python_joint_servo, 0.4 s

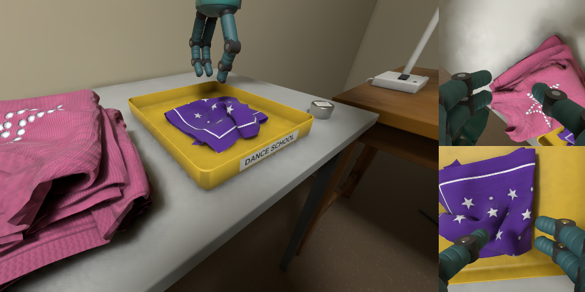R joints 98 82 -78 108 102 -76 51, 476 -267 94, -2 12 -99, 100 -6 -3, 46, tips 0 -32 146, 12 31 147, -12 31 147. L joints 107 65 -60 118 -76 98 38, 413 134 206, 1 -2 -100, 74 -67 2, 40, tips 0 29 146, 12 -28 147, -12 -28 147. Torso joints 423. Base. Head -37 34. Camera 172 -53 174, 66 -50 -57, -60 -80 0
right.servo_j([1.711, 1.432, -1.357, 1.885, 1.775, -1.330, 0.883])
right.gripper.move(0.046)
right.move_thumb(0.000, -0.032, 0.146)
right.move_index(0.012, 0.031, 0.147)
right.move_middle(-0.012, 0.031, 0.147)
left.servo_j([1.863, 1.133, -1.046, 2.068, -1.319, 1.709, 0.658])
left.gripper.move(0.040)
left.move_thumb(0.000, 0.029, 0.146)
left.move_index(0.012, -0.028, 0.147)
left.move_middle(-0.012, -0.028, 0.147)
torso.move(0.423)
base.move(0.000, 0.000, 0.000)
head.move(-0.648, 0.601)

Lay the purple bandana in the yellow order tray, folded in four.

right.servo_j([1.672, 1.493, -1.338, 1.885, 1.818, -1.262, 0.842])
left.servo_j([1.937, 0.956, -1.113, 1.904, -1.328, 1.681, 0.892])
left.move_thumb(0.000, 0.029, 0.145)
